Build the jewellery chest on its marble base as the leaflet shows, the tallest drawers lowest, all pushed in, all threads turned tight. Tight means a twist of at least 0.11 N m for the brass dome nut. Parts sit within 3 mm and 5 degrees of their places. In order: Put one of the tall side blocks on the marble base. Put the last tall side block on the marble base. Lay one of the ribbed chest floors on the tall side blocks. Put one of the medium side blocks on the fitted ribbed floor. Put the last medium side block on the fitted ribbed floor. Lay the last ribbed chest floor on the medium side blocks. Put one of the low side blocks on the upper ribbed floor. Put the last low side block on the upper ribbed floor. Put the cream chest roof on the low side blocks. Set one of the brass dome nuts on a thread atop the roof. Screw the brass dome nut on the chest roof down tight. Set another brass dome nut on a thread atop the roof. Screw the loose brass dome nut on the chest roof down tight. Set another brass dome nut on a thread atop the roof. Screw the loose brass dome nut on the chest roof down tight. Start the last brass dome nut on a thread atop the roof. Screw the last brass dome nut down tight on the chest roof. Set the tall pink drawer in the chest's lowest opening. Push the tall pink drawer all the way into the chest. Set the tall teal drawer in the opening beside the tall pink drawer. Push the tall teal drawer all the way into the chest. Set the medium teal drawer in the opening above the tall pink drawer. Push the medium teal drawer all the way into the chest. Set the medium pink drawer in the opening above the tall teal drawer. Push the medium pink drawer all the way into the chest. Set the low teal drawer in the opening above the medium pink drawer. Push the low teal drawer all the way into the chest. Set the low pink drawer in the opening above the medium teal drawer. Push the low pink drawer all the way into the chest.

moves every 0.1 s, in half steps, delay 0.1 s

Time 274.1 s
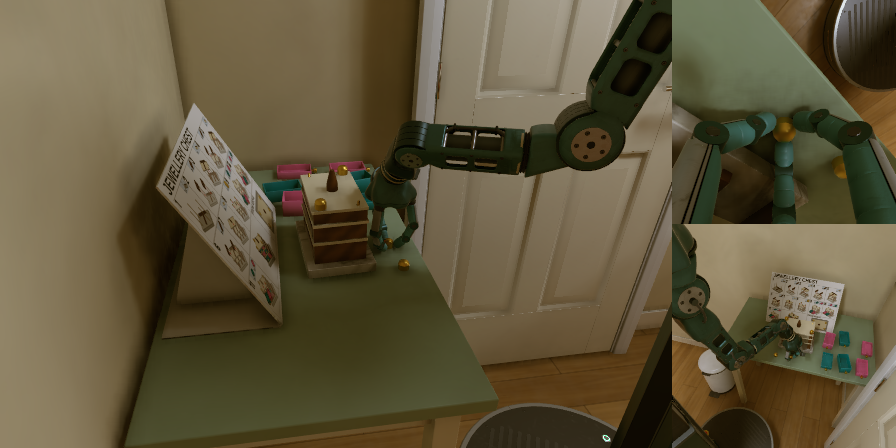C529 R528629462500600500539500408020t500483653i516509653m483510653e597561426

Rt500506497i493496496m507496496
Rt500512495i486492493m512493493
R502500500t500515493i482489490m516491491
R502484500
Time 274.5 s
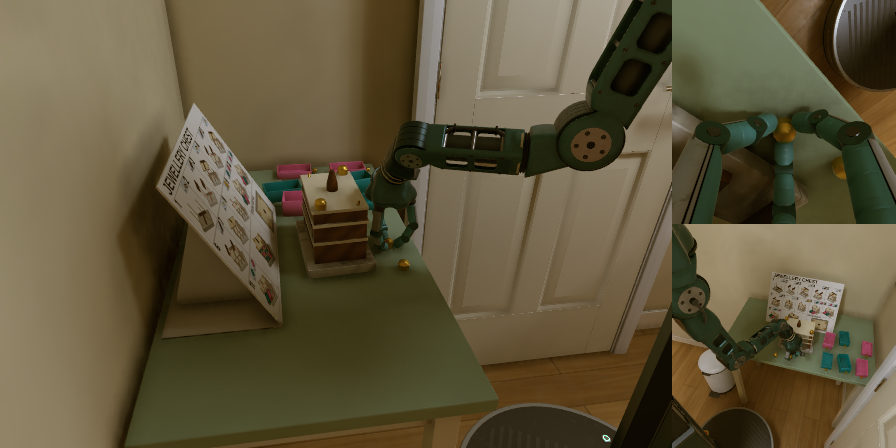C529 R528629462500600500539500408016t500484652i515508652m485509652e597561426

R500470500i484490491m516491491
R498466500
R500472500
R500482500
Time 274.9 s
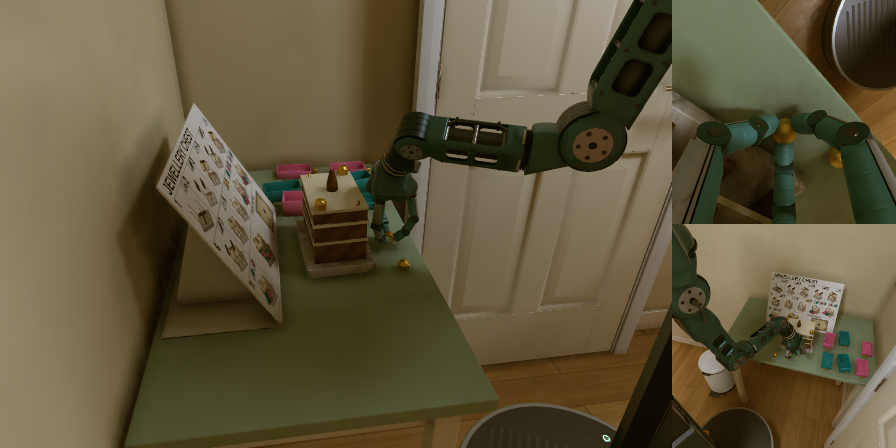C529 R528624462500600500539500408015t500485652i514508652m485509652e597561425

hold
hold
hold
R498478492500496500500
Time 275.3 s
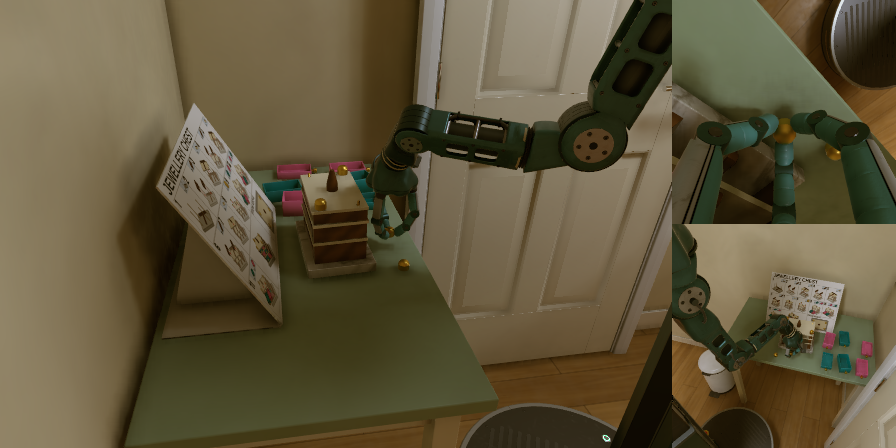C529 R528622462500600500539500408015t500485652i514508652m485509652e597561425

R497454480500490500500
R505440456500478500500
R516436435500466500500
R531438421500458500500
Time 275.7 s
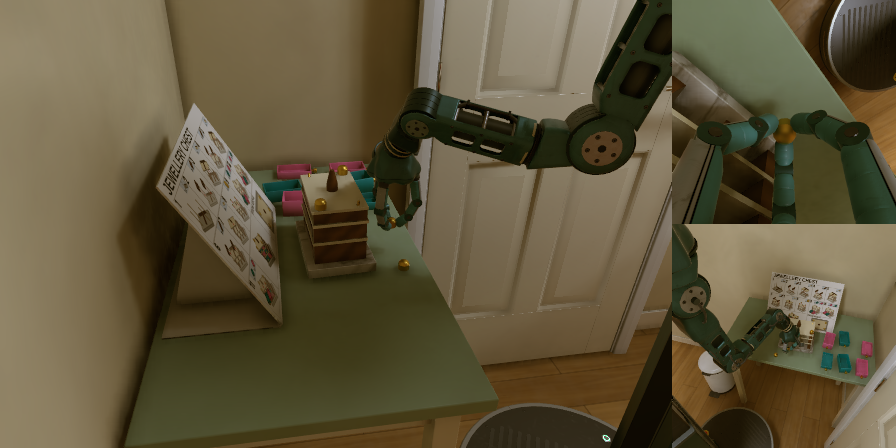C529 R528613455500600500550500413015t500485652i514508652m485509652e600562424

R539442417500454500500
R531446417498450498500
R511444416498446498500
R477446421498448500500
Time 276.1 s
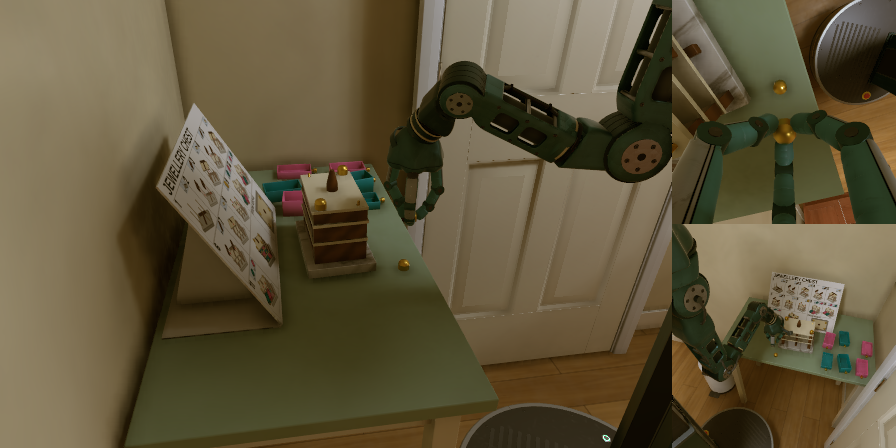C529 R535600438500600500576500436015t500485652i514508652m485509652e610563420

R449450424498452500500
R432452426498456498500
R432454426500460498500
R447460424500464500500
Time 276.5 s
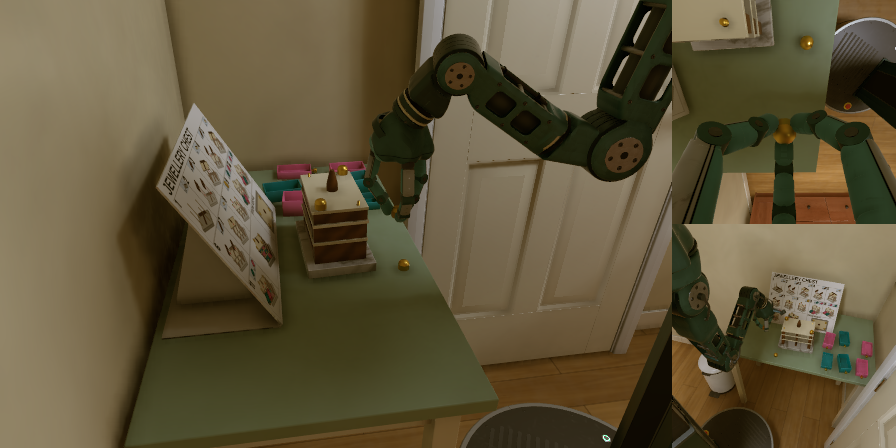C529 R526590424500600500593500462015t500485652i514508652m485509652e601562419

R465468425498468502500
R484488443498478500500
R495506466498488500500
R498510486
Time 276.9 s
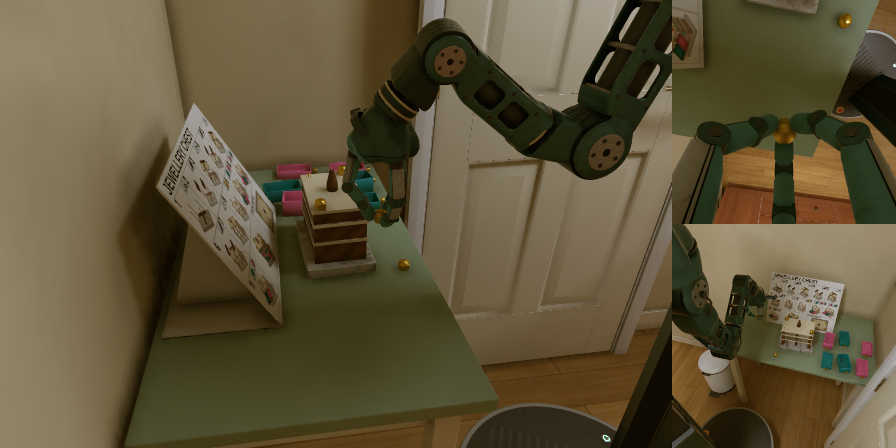C529 R518585408501600500599499485015t500485652i514508652m485509652e591559415

R500504496
R500502500
hold
B500500499
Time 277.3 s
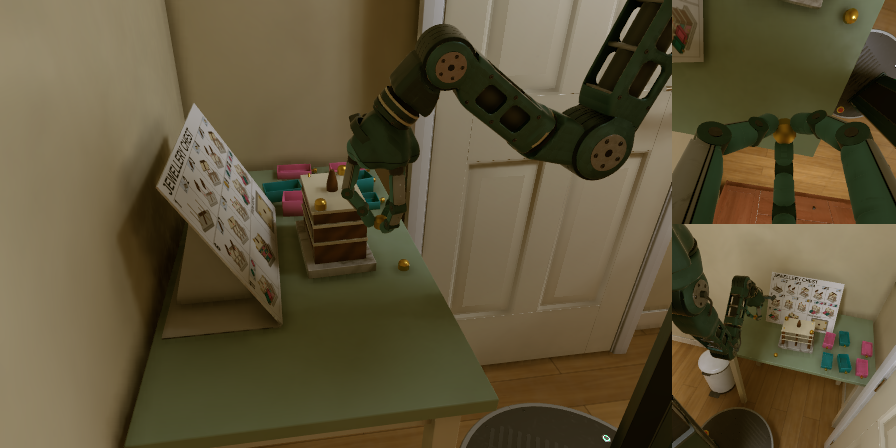C529 R517586407500600500599500486015t500485652i514508652m485509652e592560415

B502500493
B505500481
B508500467
R498500504 B510500454
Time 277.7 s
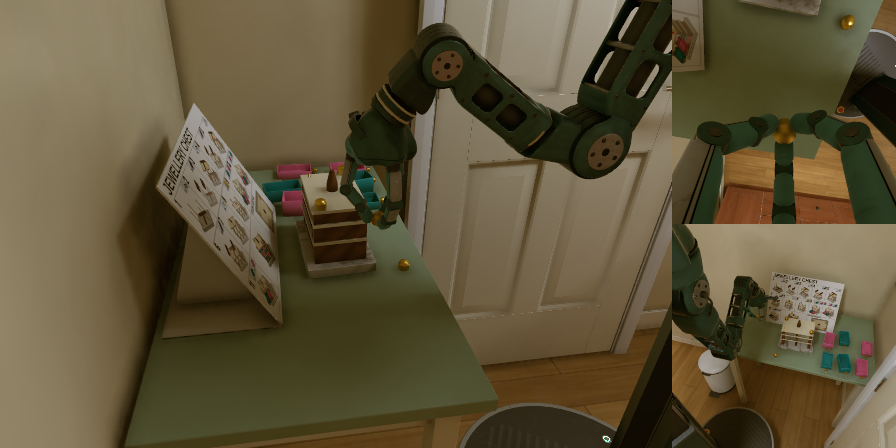C529 R516586411500600500598500482015t500485652i514508652m485509652e591560416

B513499443
R500500504 B515499434
B517499429
B518499425
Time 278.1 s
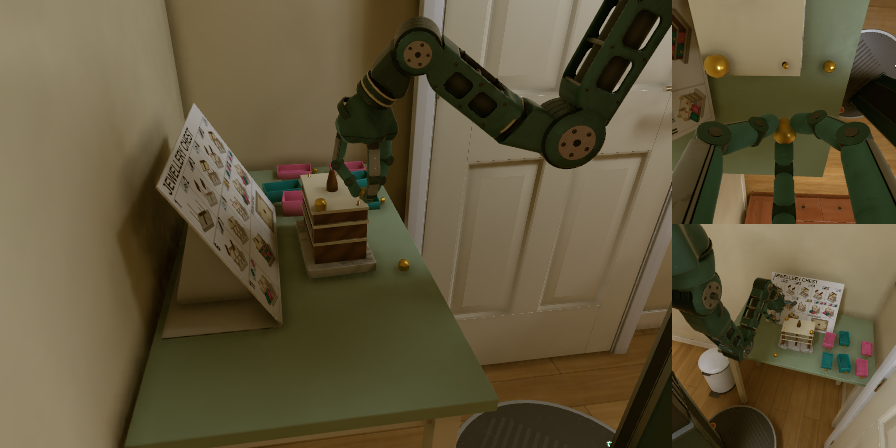C529 R513586435500600500594500465015t500485652i514508652m485509652e588560425

B518499423
B517499426
B517499429
B515499436
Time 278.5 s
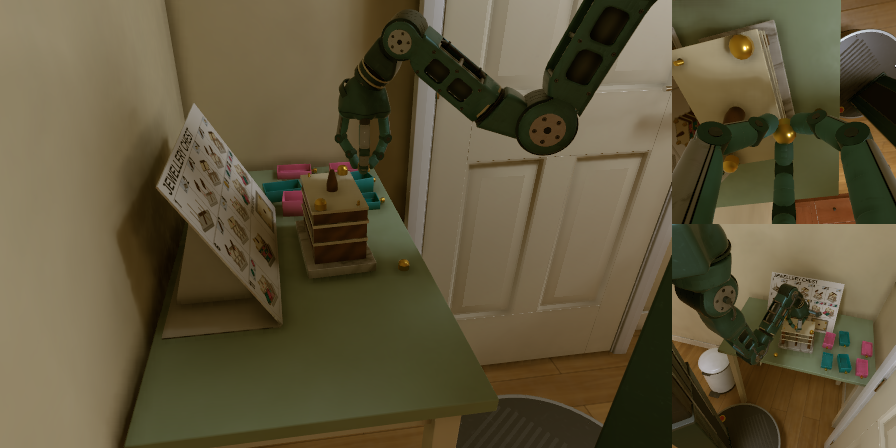C529 R514586465500600500584500445015t500485652i514508652m485509652e585560439

B513499446
B510499457
B507500470
R500498496 B504500483
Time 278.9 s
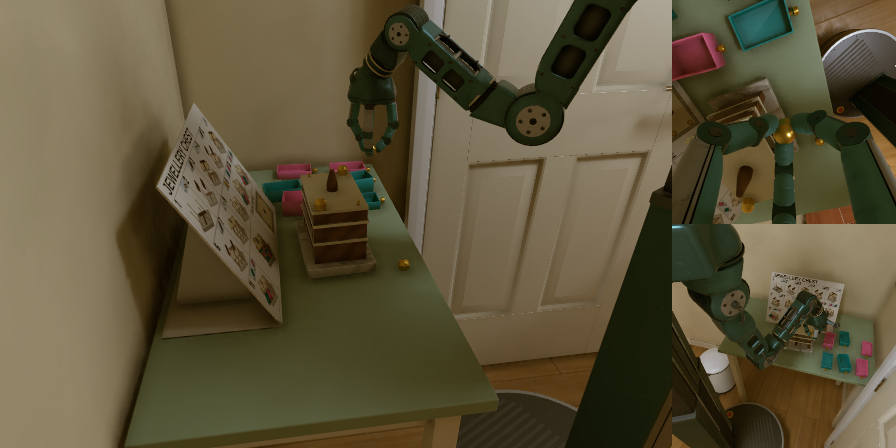C529 R519586486500600499575500433015t500485652i514508652m485509652e585560450

R498498496502498500500
hold
R500500498
hold
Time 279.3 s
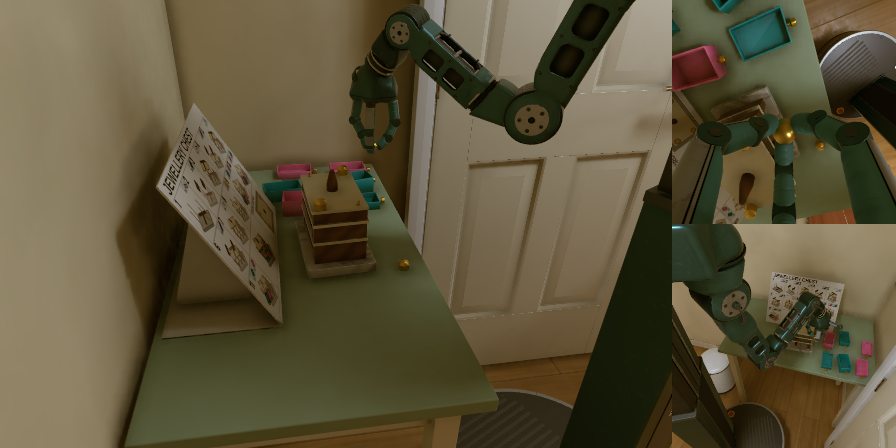C529 R520586487500600500574500433015t500485652i514508652m485509652e586560452

hold
hold
R486484496500498500500
R468472489500496500500
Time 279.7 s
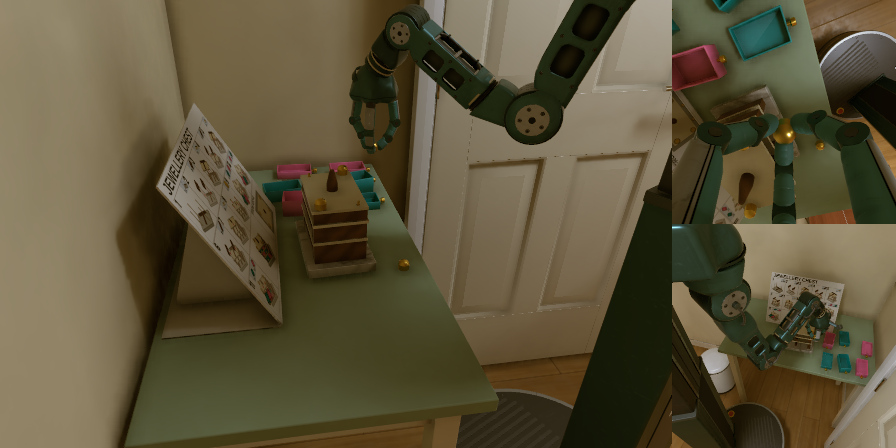C529 R520586487500600500574500433015t500485652i514508652m485509652e586560451

R441478482500490500500
R417496473500486500500
R405508469500484500500
R403516469500482500500
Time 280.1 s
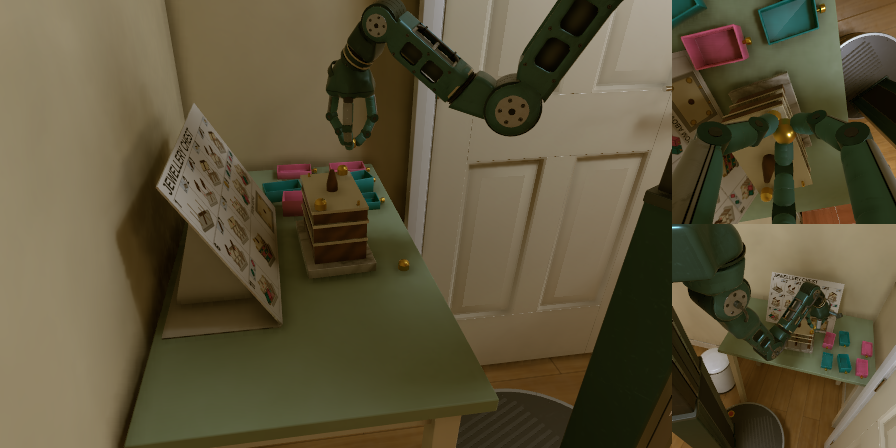C529 R506582483500600500579500439015t500485652i514508652m485509652e576556453

R413526471500484500500
R429534476500488502500
R455536484498492502500
R476532493
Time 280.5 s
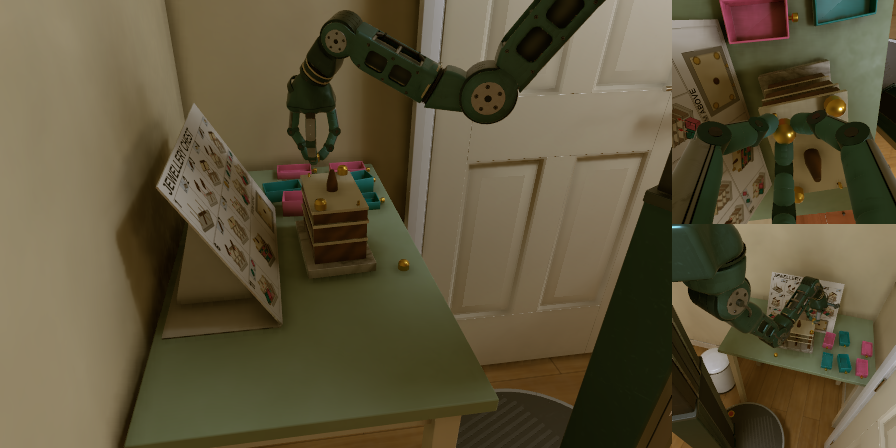C529 R488589477501600500585499448015t500485652i514508652m485509652e565551452

R492518498500498502500i485490492m516490491
Rm516490491
R502500500i485490491m516490491
hold
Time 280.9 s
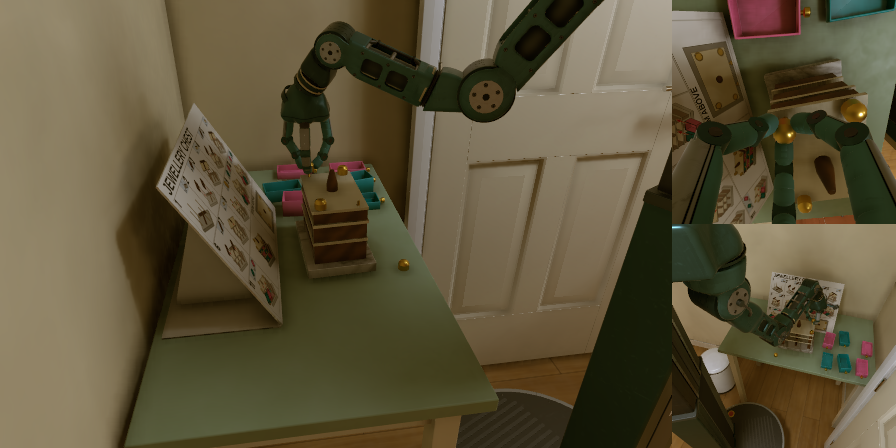C529 R487592477500600500586500449015t500485652i514508652m485509652e564550452

hold
R500504500
R500508500
R502510500
R502510500
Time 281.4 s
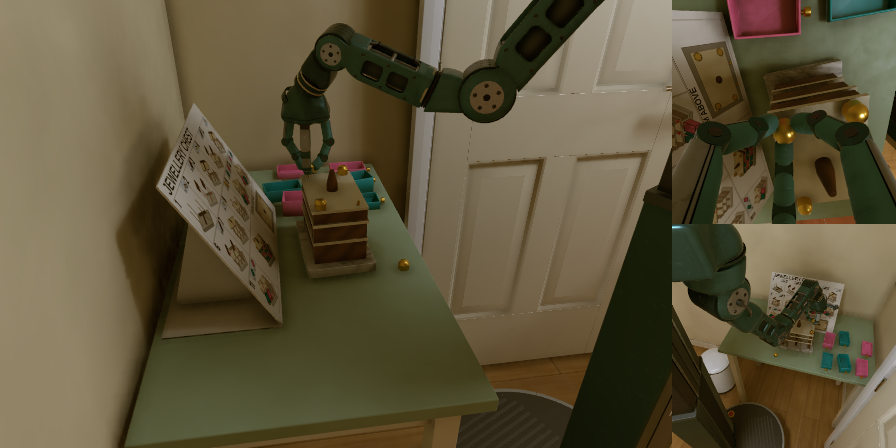C529 R487593477500600500586500449015t500485652i514508652m485509652e564550452

R500510500
R500510500
hold
hold
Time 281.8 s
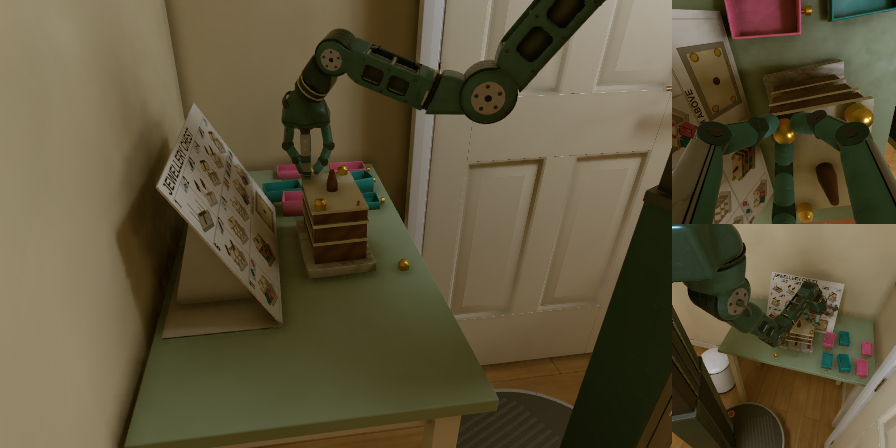C529 R487595476500600500586500449015t500486652i514508652m485509652e565550452

R498500502500546500500
R498498502500592500500
R498498502500612500500
R500496502500612500500
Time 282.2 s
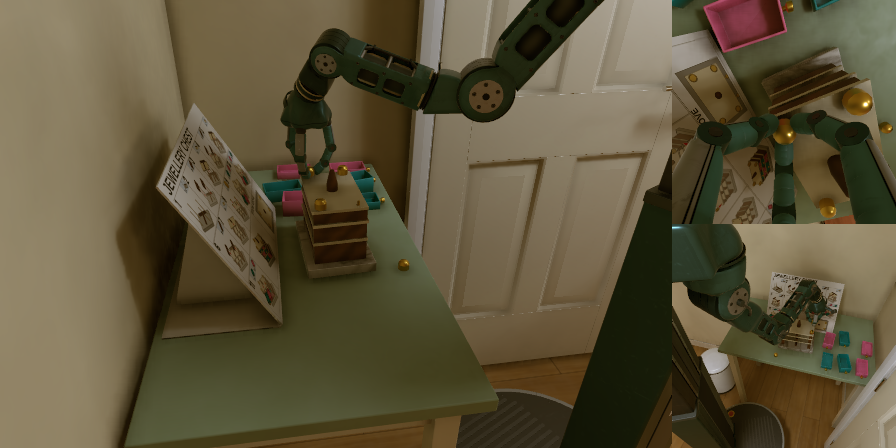C529 R487595477500600500565500424015t500486652i514508652m485509652e562549451

R502496502502612500500
R502498500502612500500
R500498500500612500500
R498500498500606500500t500509495i489492493m512492493
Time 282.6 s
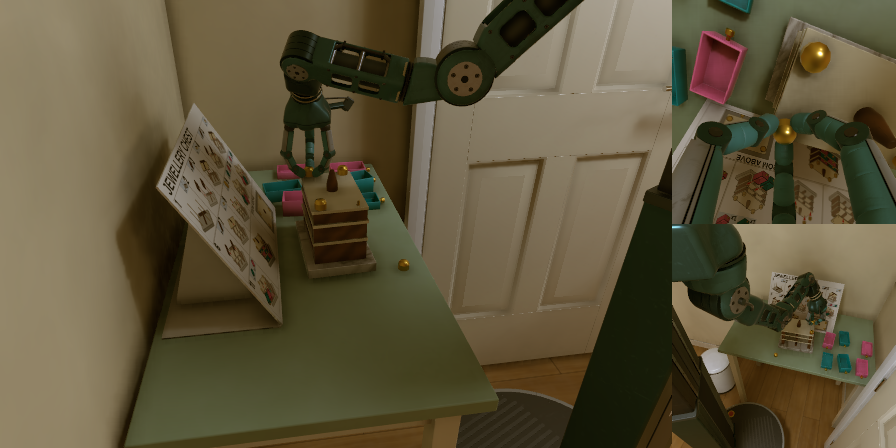C529 R487595476499600500490500401015t500486652i514508652m485509652e551541449

R498500498500568498500t500503499i496497498m504497498
R498500500500518498500t500499500i501500500m499500500
R498498502498458500500t500499500m499501500
R500496504498412500500t500499500i501501500m498501500
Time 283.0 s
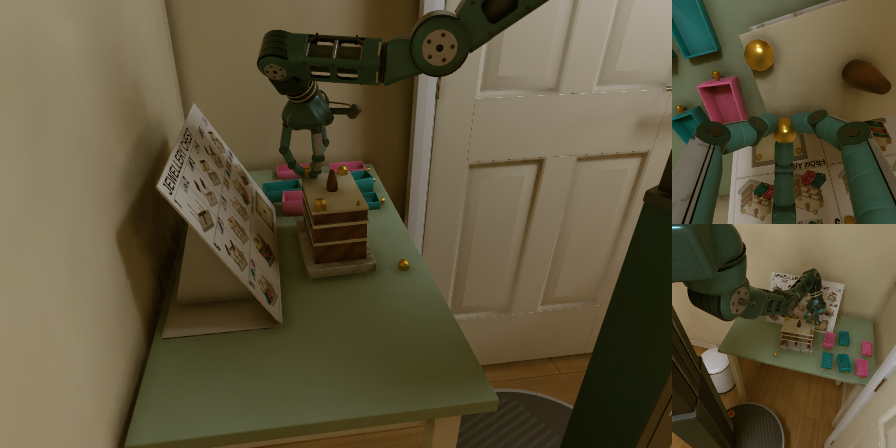C529 R487595476500600500444500417017t500484653i515509652m484509652e542531451

R502496504500392500500t500499499i501501499m498501500
R500498502502388500500t500497499i502501499m497502500
R498500500500388500500i502501499
R498502500500388500500t500498500
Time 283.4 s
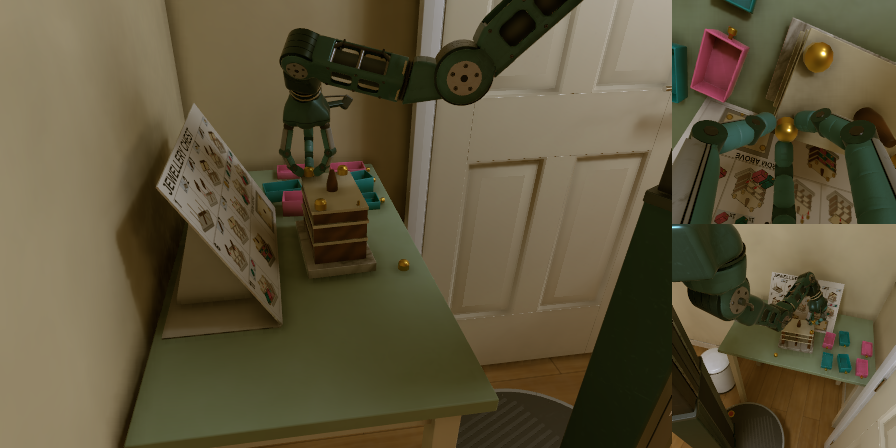C529 R487594477500600500513500401022t500482652i517510652m482510652e554543449

R500504500500388502500t500498500i501500500m501500500
R504504498500396502500t500501501i499499501m502499500
R504502498500436502500t500504501i497498501m504498500
R502502500500476500500m504498500
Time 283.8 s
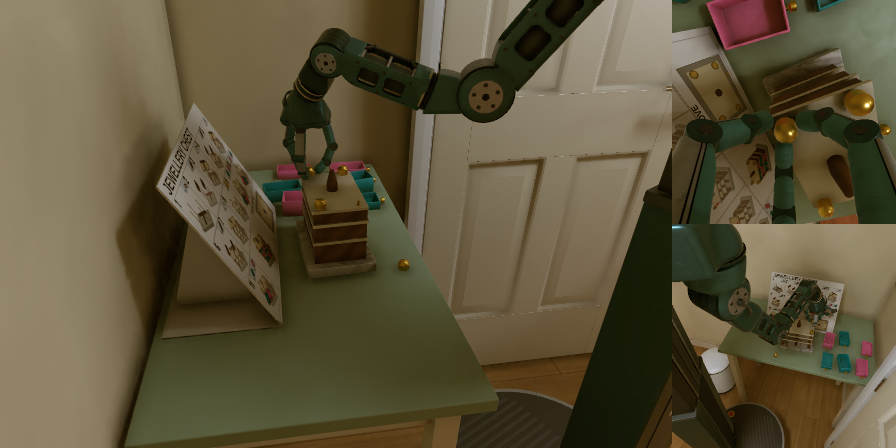C529 R487594476500600500580500440025t500480652i518511652m481511652e564550451

Rt500505500i495497500m504497500
R500502500500508500500t500501500i495497500m505497500
R500500502500548500500t500502499i498499499m502499499
R500498502500588498500t500506497i493496496m507496496
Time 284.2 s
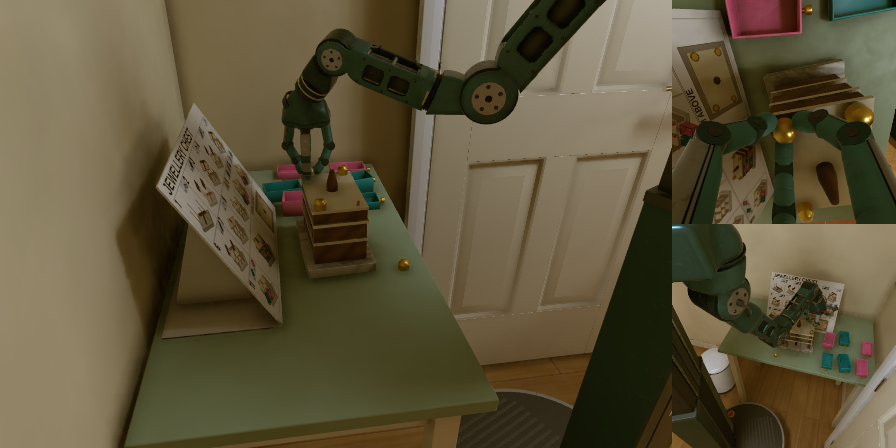C529 R487595476500600500585500447018t500484653i515509653m484509653e565551452

R498498502500608500500t500512494i487493492m514492492
R500498502500612500500t500514493i484491490m518490489
R500496502502612500500
R502496500502612500500
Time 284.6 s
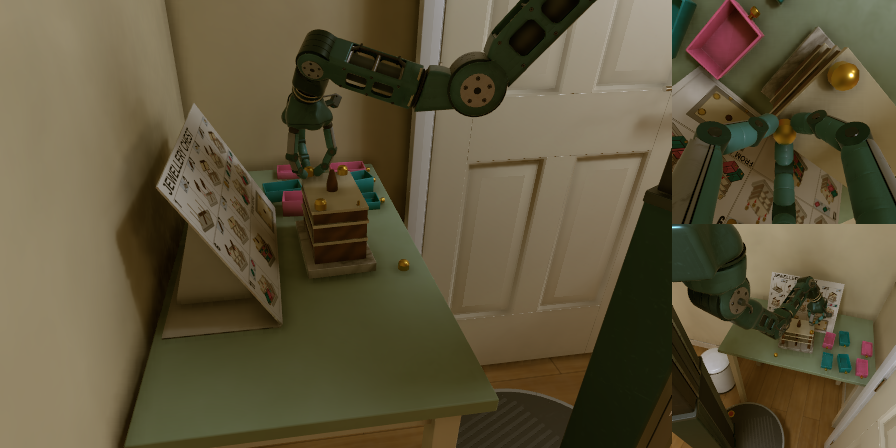C529 R487595476500600499529499404015t500485652i514508652m485509653e557546450

R500498500500612500500m517490490
R496500498500604500500t500509496i489494494m513492493
R496498498500566498500t500503499i496498498m504497498
R498498500500518500500t500499500i501500500m499500500
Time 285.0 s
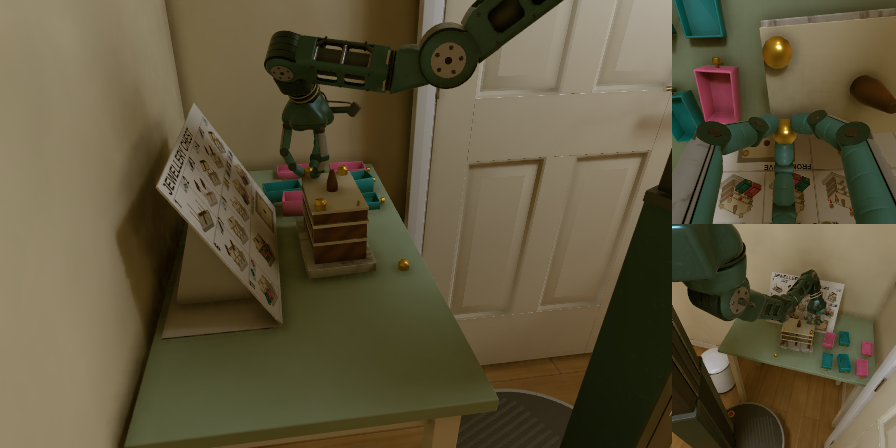C529 R487595476500600500452500412015t500485652i514508652m485509652e544534451

R498498502498458500500m499501500
R500496504498412500500t500498500i501501500m498501500
R500496502500392500500t500498499i501501499m498501500
R500498502500388502500t500497499i502501499m497502500
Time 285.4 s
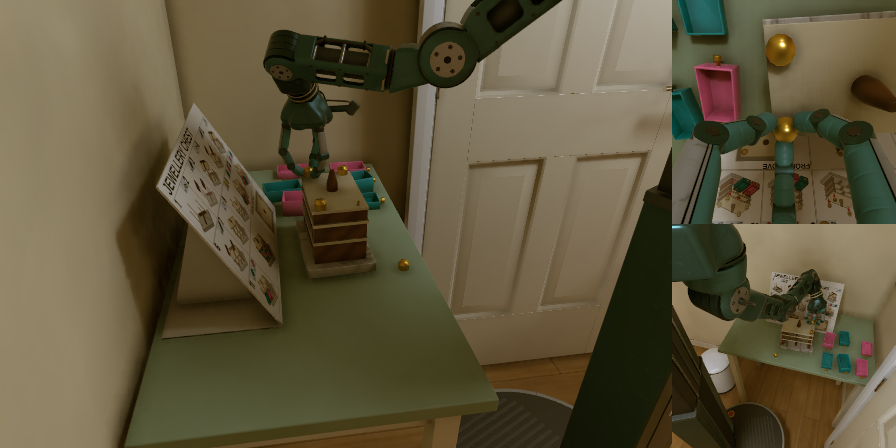C529 R487594477500600499472500404020t500483653i516510653m484509652e547537450

R498500500500388502500
R498502500500388500500t500499500m499501500
R502504498500388500500t500499500
R504504498500396502500t500501501i499499501m503499500
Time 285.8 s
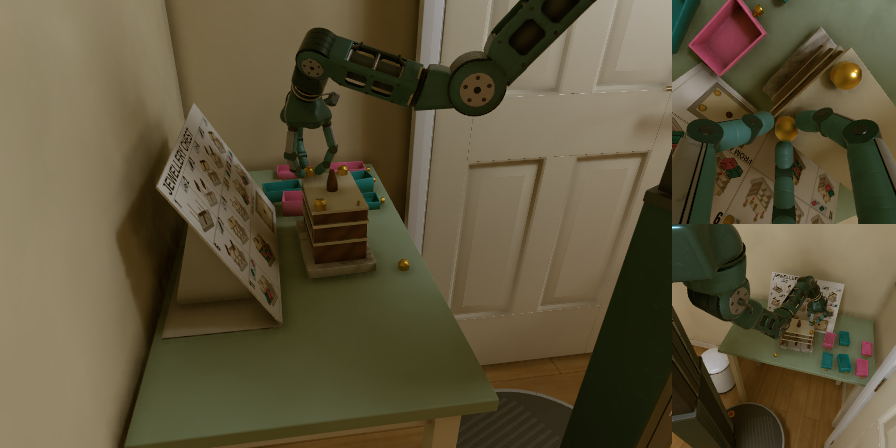C529 R486594476500600499551499414025t500480652i518511652m481511653e559547450

R504502500502436502500t500503501i497498501m504497500
R502502500502476500500
R500502500500496500500t500505500i495497500m505497500
R500502500498508500500t500501500i495497500m505497500
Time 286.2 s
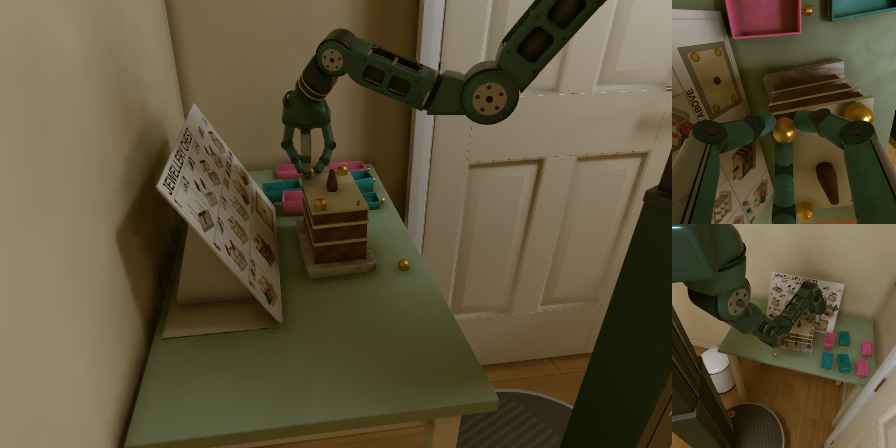C529 R487595476500600500586501449020t500482653i516509653m484509653e565551452

R500500502498548500500t500502498i497498498m503498498
R498498504500588498500t500507496i491495494m509495494
R498498502500608498500t500512494i486492491m515491490
R500498502502612500500t500513494i484491490m518490489
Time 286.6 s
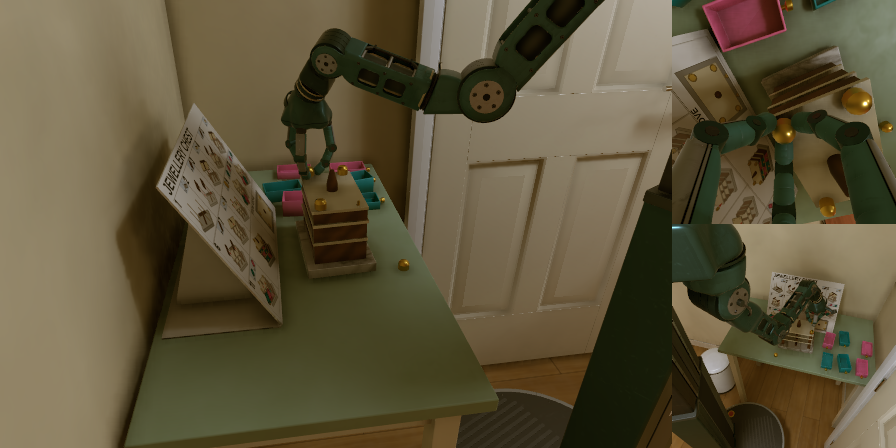C529 R487595476500600499565499424017t500484652i514508652m484509653e562549451

R500496502502612500500i485491491
R502496502502612500500t500511495
R500498500500612500500m517490491
R498498498500606500500t500508496i488494494m513492493
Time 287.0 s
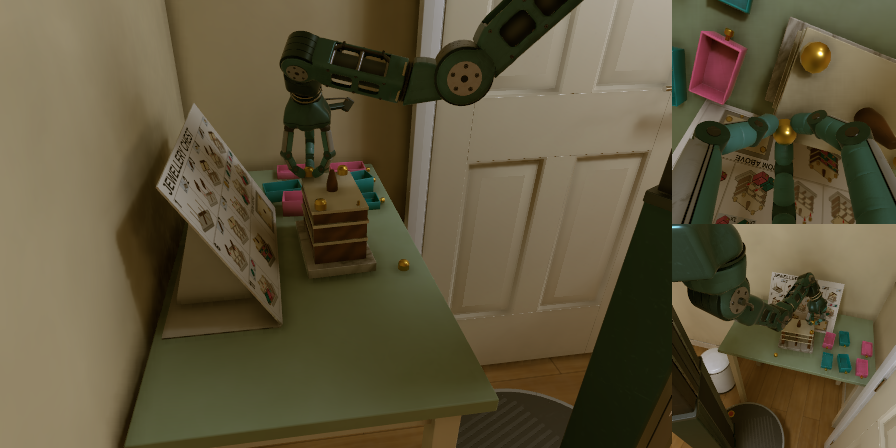C529 R487595476500600500490500401015t500485651i514508652m485509652e551541450

R498498498500566498500t500503499i496498498m504497498
R498498500500518498500t500499500i501500500m499500500
R498496502498460500500m499501500
R500496504498412500500t500498500i501501500m498501500
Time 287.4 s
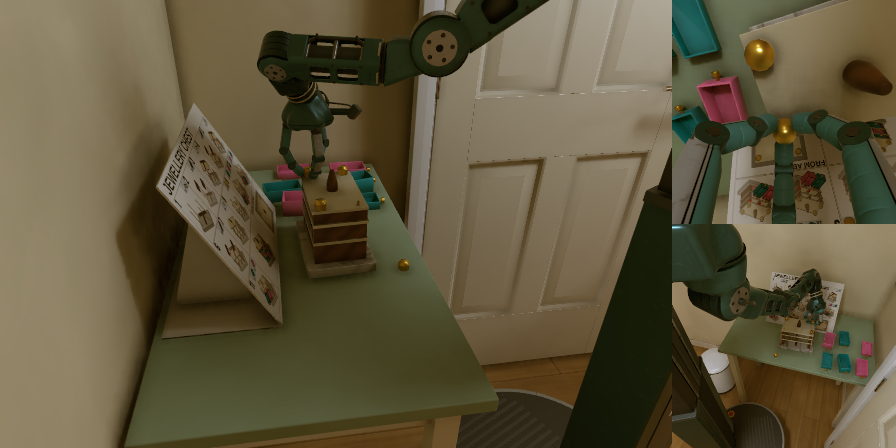C529 R487595476500600501444501417017t500484652i515509652m484509652e542531451

R502496502500392500500t500498499i501501499m498501500
R500498502500388500500i501501499m498501500
R498500500500388500500
R498502500500388500500
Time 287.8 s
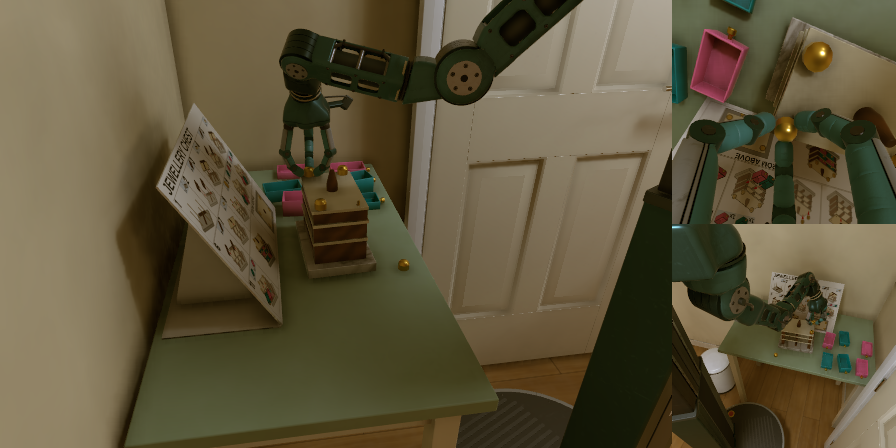C529 R487594477500600499512499401022t500482651i517510652m482510652e554543449

R500504500500388502500
R504504498500394502500t500500501i499499501m502499500
R504502498500434502500t500502501i497498501m504498500
Rt500503501m504498500
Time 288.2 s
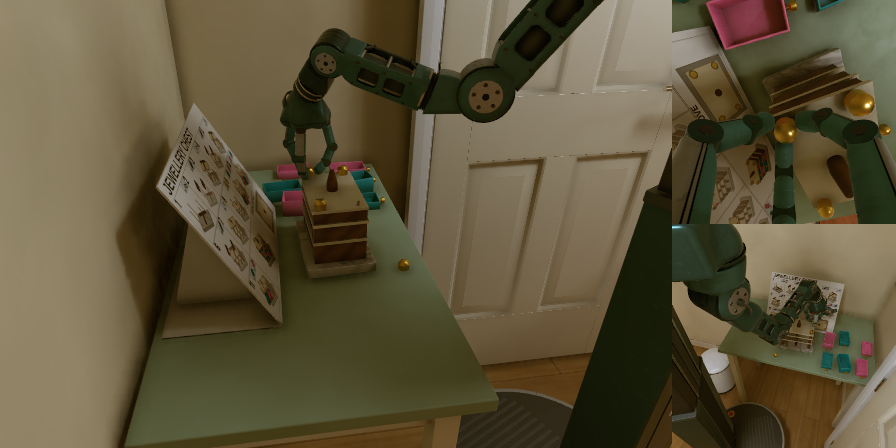C529 R487595476500600500580500440023t500481651i518510652m482510652e564550451

Rt500504500i496497500m504497500
Rt500499500i495497500m501500500
Rt500504498i493496497m506496497
Rt500509496i488493493m512493493
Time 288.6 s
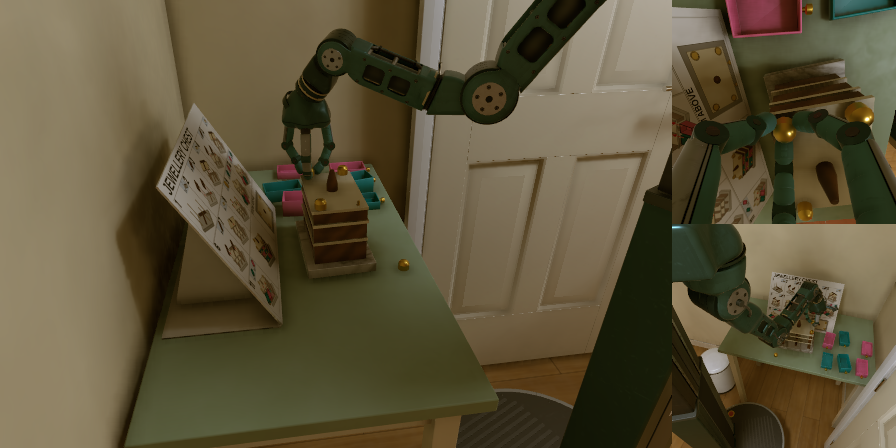C529 R487595476500600500586500449019t500482653i515509654m485509653e565551452

R500502500500508500500t500512495i486492491m515491492
R498500502500546498500t500509496i489494494m512493494
R498498502500586498500
R498498502502608500500i489494494m513493493
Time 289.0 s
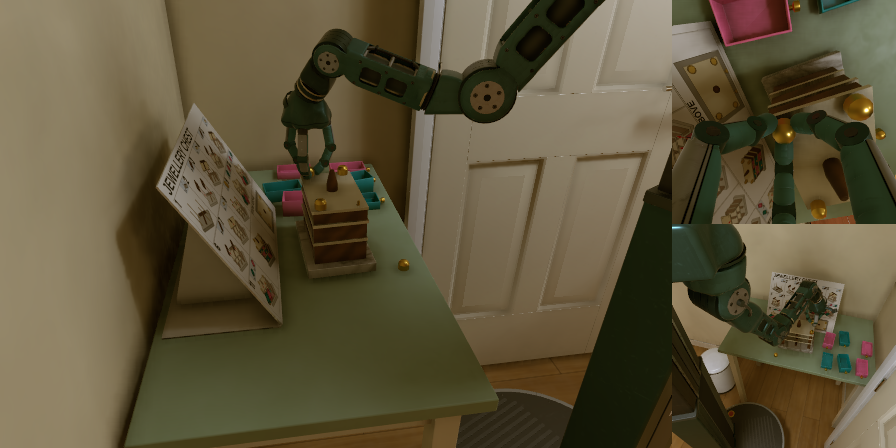C529 R487595476500600499572499431016t500484652i514508652m485508652e564550451

R500498502502612500500t500510495i487493492m514491492
R502498502500612500500t500511495i485492491m516491491
R502498502500612500500t500511494m516490490
R500498500500612498500i485491491
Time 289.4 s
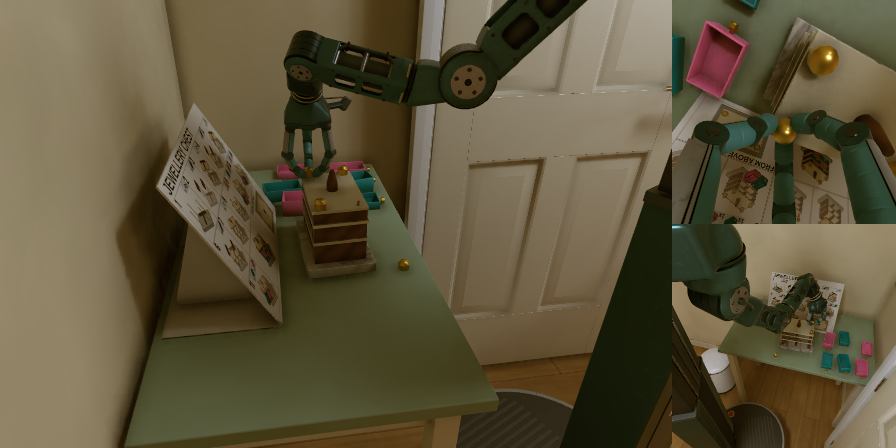C529 R487595476500600499510499400015t500485652i514508652m485508652e554543449

R498500498500604498500t500508496i488493494m513492493
R498500500502566500500t500503499i496498498m504497498
R500498500502518500500t500499500i501500500m499500500
R500498502498458500500m499501500
